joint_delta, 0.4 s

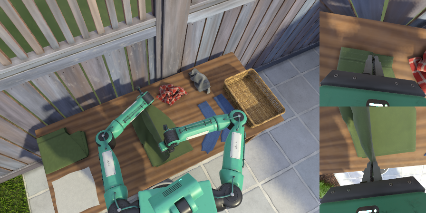R joints 88 26 -90 126 89 -85 83, 394 -22 977, -4 9 -100, 28 -95 -10, 5. L joints 77 13 -88 62 54 -79 69, 794 96 873, 37 21 -90, 30 -95 -9, 5. Torso joints 636. Base. Camera 53 84 2326, 43 -7 -90, -15 -99 1

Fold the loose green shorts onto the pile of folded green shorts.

R500502500500500500498499 L500498500497500501498498 B500501500
